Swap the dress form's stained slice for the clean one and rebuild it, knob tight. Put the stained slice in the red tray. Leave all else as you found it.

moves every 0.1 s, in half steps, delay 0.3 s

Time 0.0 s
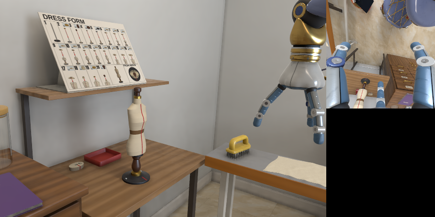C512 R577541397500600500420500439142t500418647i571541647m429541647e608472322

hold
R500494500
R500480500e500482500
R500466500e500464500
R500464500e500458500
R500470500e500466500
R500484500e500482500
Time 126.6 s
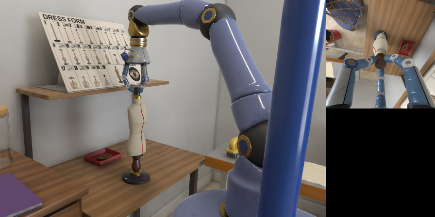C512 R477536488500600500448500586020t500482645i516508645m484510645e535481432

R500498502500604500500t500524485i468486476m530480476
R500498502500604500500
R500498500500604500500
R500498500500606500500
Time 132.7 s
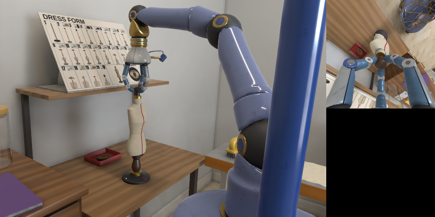C512 R477536488499600500461500408020t500482644i517508645m485511645e542486440

R498498502500610500500
R498498502498610500500e491496492
R498498502498610500500i464484471m532478472
R498498502500612500500
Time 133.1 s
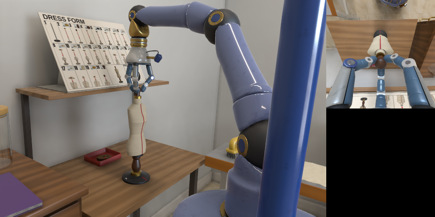C512 R477536488500600500405500470020t500482644i517507645m485510645e539484436

R498498500500610500500
R498498502500608500500
R498498502500610500500
R500498502500612500500
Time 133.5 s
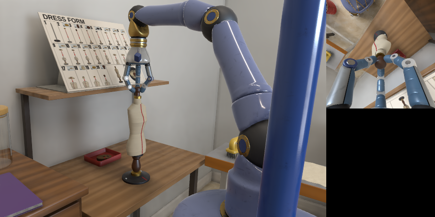C512 R477536488500600500415500552020t500482644i516507645m485510645e537482433

R500498500500610500500
R498498500500610500500e493498495
R498498500500610500500
R498498500500612500500
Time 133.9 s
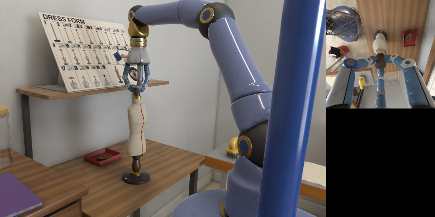C512 R477536488500600500483500598020t500482644i516507645m484509645e534481430

R498498500500608500500
R498498500500586500500
R498498500500560500500i465485472m532478472
R498498500500532500500
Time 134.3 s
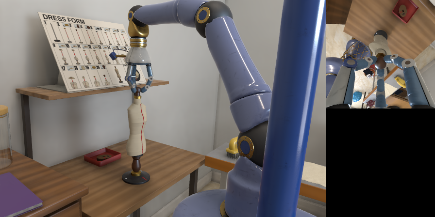C512 R477536489500600500563500578020t500482644i516508645m484510645e532480428

hold
hold
R498498500500504502500t501526483i464484470m533477470
R498498500500508502500t501527483m534477470
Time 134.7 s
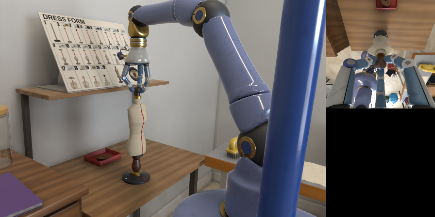C512 R477536489500600500592500539020t500482644i516508645m484510645e530480427

R498498500500510500500t501527483
R498498500500510500500t501527483
R498498500500510500500i463483469
R498498500500510500500
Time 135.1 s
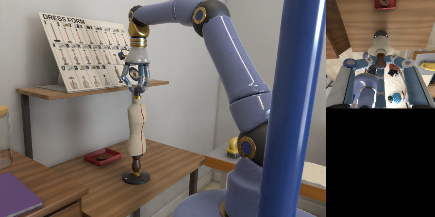C512 R477536489500600500594501535020t500482644i516508645m484510645e530480427

R498498500500510500500
R498498500500510500500
R498498500500510500500
R498498500500512500500
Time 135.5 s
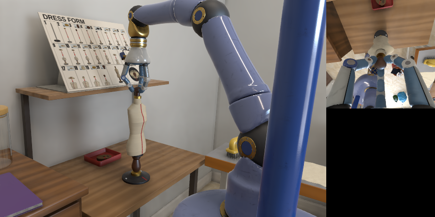C512 R477536489500600500596500528020t500482644i516508645m484510645e530480427

R498498500500512500500
R498498500500510502500
R498498500500510502500
R498498500500510500500t501527483i463484469m533476469
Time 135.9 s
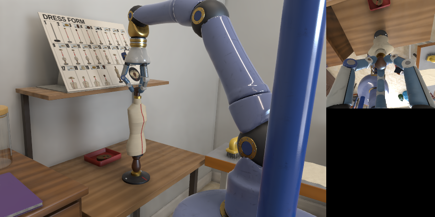C512 R477536489500600500598500518020t500482644i516508645m484510645e529480427

R498498500500510500500
R498498500500512500500
R498498500500512500500
R498498500500512500500
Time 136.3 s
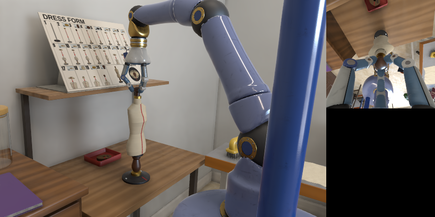C512 R477536489500600500599500510020t500482644i516508645m484510645e529480427

R498498500500510500500
R498498500500510500500
R498498500500512500500t501527483i462485469m533475469
R498498500500512500500
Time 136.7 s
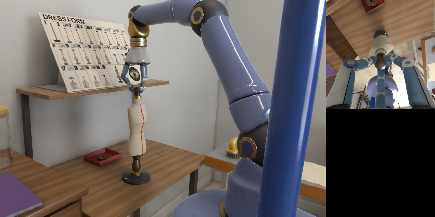C512 R477536489500600500600500501020t500482644i516508645m484510645e529480426

R498498500500512500500
R498498500500512500500
R498498500500510500500t501527483i461486469m532474469
R498498500500510500500
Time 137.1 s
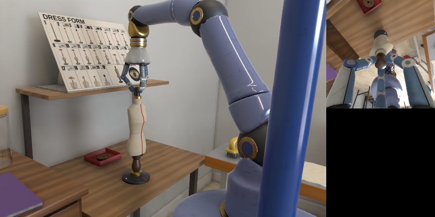C512 R477536489500600500600500494020t500482644i516507645m485511645e529480426

R498498500500512502500
R498498500500512502500
R498498500500512500500
R498498500500512500500
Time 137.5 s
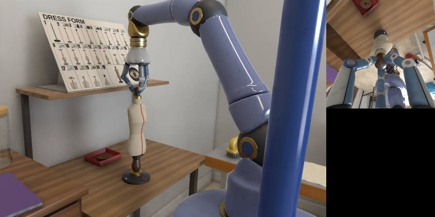C512 R477536489500600500599500485020t500482644i516508645m485510645e528480426

R498498500500512500500t501526483i460488468m531472469
R498498500500512500500
R498498500500512500500t501526483i459489469m530471469
R498498500500512500500t501526484m530470469
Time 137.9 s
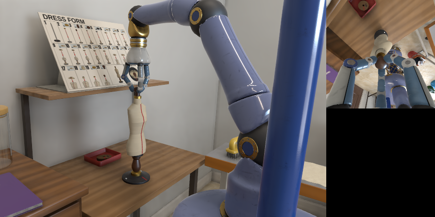C512 R477536489500600499597500476020t500483644i517507645m486512645e528480426

R498498500500514500500t501526484i459490469m529469469
R498498500500514500500t501526484
R498498500500512500500t502526483i458491468
R498498498500512500500t502526483m529467468
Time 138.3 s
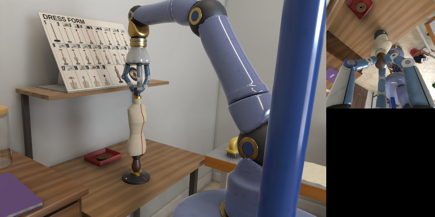C512 R477536489500600500595500469020t500483644i517506645m486513645e528480425

Rt502526484i458492468
Rt502526484i458493468m528466468
Rt502526484
Rt502526484m527465468
